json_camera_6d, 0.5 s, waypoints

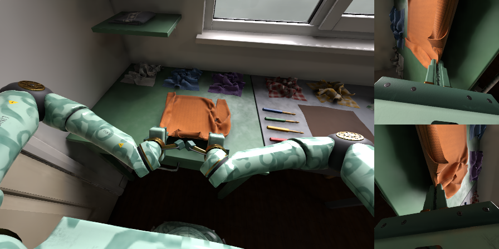R 101 66 532, 11 -21 97, 9 -97 -22, 3. L -90 45 546, 11 -22 97, -8 97 22, 4. Base. Head 8 52. Camera 1268, 0 -61 -79
{"right": {"position": [0.101, 0.066, 0.532], "rotation": [-0.990, -0.115, 0.084, 0.094, -0.972, -0.216], "gripper": 0.003}, "left": {"position": [-0.090, 0.045, 0.546], "rotation": [0.991, 0.102, -0.088, -0.080, 0.971, 0.224], "gripper": 0.004}, "base": [0.000, 0.000, 0.000], "head": [0.138, 0.909]}

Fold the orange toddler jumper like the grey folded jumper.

{"right": {"position": [0.098, 0.100, 0.529], "rotation": [-0.990, -0.114, 0.086, 0.093, -0.972, -0.217], "gripper": 0.006}, "left": {"position": [-0.095, 0.078, 0.544], "rotation": [0.991, 0.101, -0.085, -0.080, 0.971, 0.224], "gripper": 0.006}, "base": [0.000, 0.000, 0.000], "head": [0.139, 0.907]}
